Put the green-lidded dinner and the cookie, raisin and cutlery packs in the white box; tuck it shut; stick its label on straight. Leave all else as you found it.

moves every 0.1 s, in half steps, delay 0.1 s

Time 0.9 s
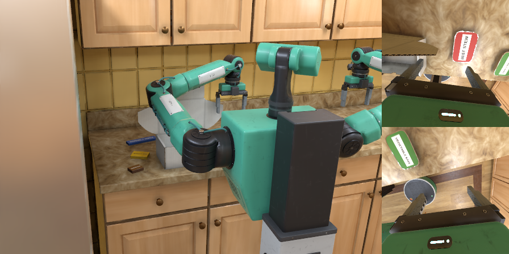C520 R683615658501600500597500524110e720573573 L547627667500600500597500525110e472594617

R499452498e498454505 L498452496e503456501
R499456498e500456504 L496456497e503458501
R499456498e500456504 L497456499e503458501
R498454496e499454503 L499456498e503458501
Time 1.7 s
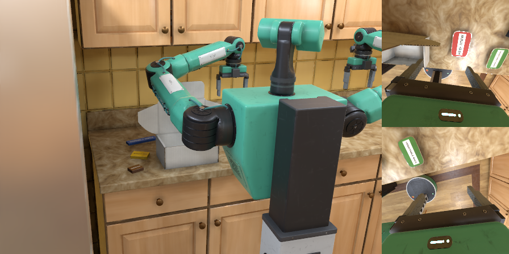C520 R683596658501600500597499524110e720555574 L547608667500600500597500525110e472575617

R498456496e499456503 L498454496e504458503
R498452496e497454504 L498452496e504456503
R498456496e498456505 L498456496e504460503
R498456496e500458504 L498458496e504460503
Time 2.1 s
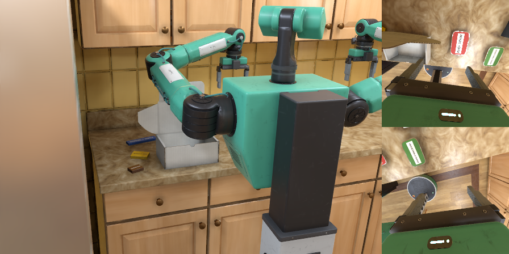C520 R683587658501600500597499524110e720546573 L547599667500600500597500525110e472566617

R498456496e500456504 L499456498e504458503
R498450496e497452504 L499450498e503454501
R498454496e497454504 L498454496e503458501
R498458496e500460504 L497460495e503462501
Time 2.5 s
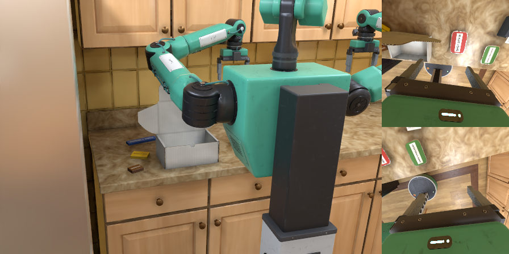C520 R683578658501600500597499524110e720537573 L548590667500600500597500525110e472557617

R498456496e500458504 L496458497e503460501
R498456496e500456504 L499456498e504458503
R498452496e497452504 L498452496e504456503
R498454496e497454504 L498454496e503458501
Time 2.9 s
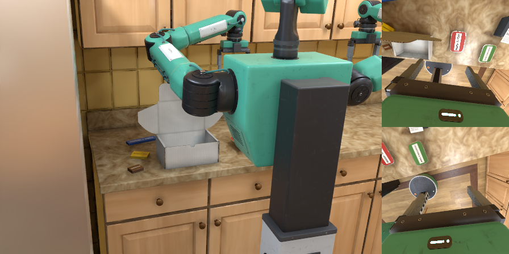C520 R683569658501600500597499524110e720528573 L548581667500600500597500525110e472548617

R498456496e498458505 L498456496e503460501
R498458496e500460504 L498458496e504462503
R498458496e500458504 L498458496e504460503
R498462496e500458504 L498462496e501462502
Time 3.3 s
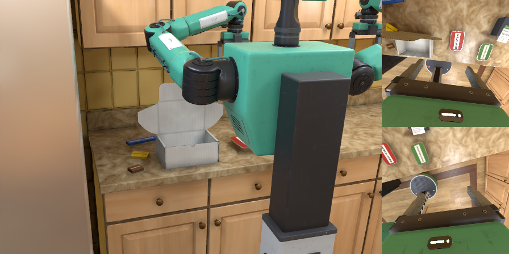C520 R683560658501600500597499524110e720519573 L547572667500600500597500525110e472539617

R498470496e502464504 L498470496e501468502
R498478496e500476504 L498480496e503478501
R497486495 L498488496
hold
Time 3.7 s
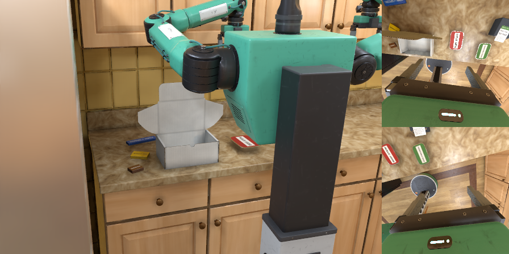C520 R683555658501600500597499524110e720514573 L547567667500600500597500525110e472534617

hold
hold
B500499501
B500492509
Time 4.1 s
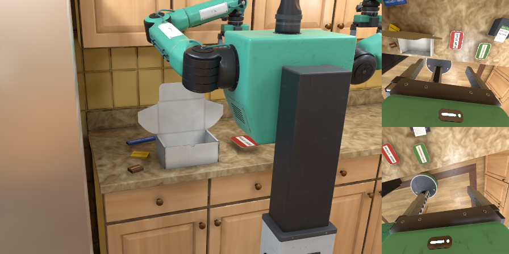C520 R683555658501600500597499524110e720514573 L547567667500600500597500525110e472534617

B501480523
B503466539
B504455551
R509504505 B505448559
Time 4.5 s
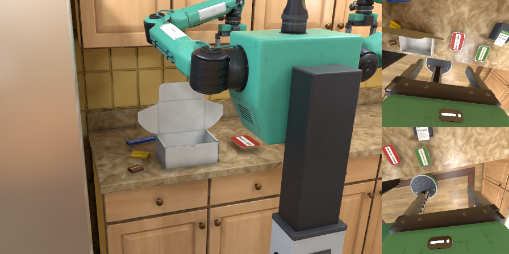C520 R680554672501600500594499533110e726514592 L544567667500600500594500535110e475534610

B505445563
B505446563
B504451558
B503459548
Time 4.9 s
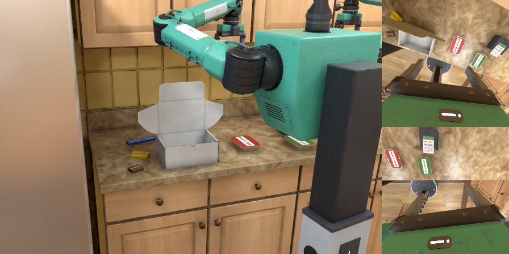C520 R674555697501600500587500549110e732514626 L541567669500600500586500551110e482534599

B502472533
L497498493 B501485517
hold
hold
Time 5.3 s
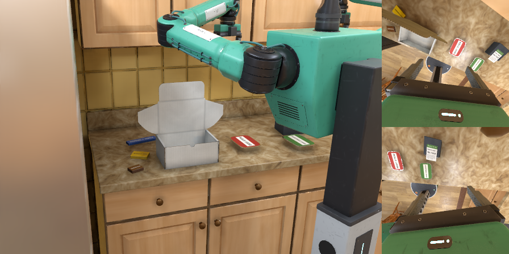C520 R670555706501600500584500555110e733514638 L539567669500600500583500556110e484534596

hold
hold
hold
hold
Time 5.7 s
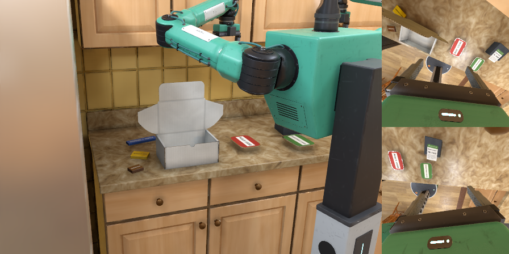C520 R670555705501600500584499555110e733514638 L539567669500600500583500556110e485534596

hold
hold
hold
L500498496
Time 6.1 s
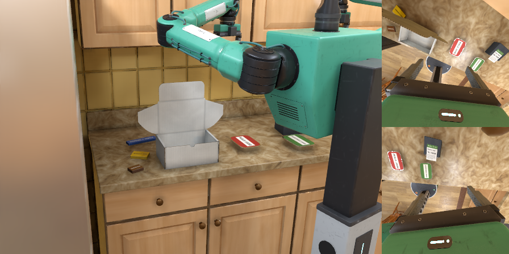C520 R670555705501600500584499555110e733514638 L539567669500600500583500556110e485534596

R501500497 L507502497501498497500
L517506498500494491500
L525508497502490486500e497506499
L532508493501488479500e497502499
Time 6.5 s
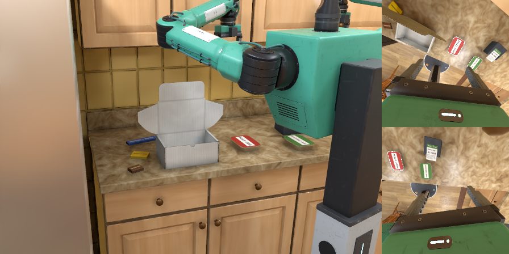C520 R670555705501600500584500555110e733514638 L542568669506600500581495559110e484535596

L542508491500484473500e494508496
L553510490498478468500e492518497
L561508488496474464500e492518497
L569504487491470458500e491516495
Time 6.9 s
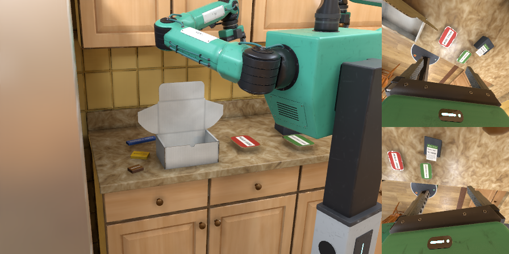C520 R670555705501600500584499555110e733514638 L553571668527596502568480570110e482537595

L577498485488464452500e488522493
L581488483481458447500e484528490
L582478481475454443500e483526488
L580470482466452439500e482528486
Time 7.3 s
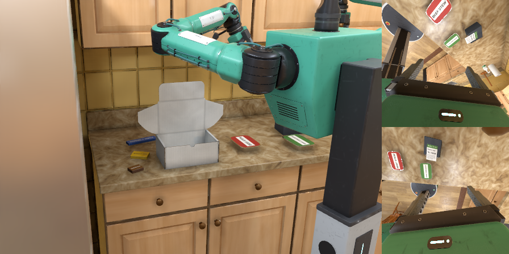C520 R670555705501600500584499555110e733514638 L570569665559581503535471589110e479542592

L577458485457448434500e482534486
L569450491448444429500e482538486
L558442496439444429500e481536483
L544436503430444427500e483532484
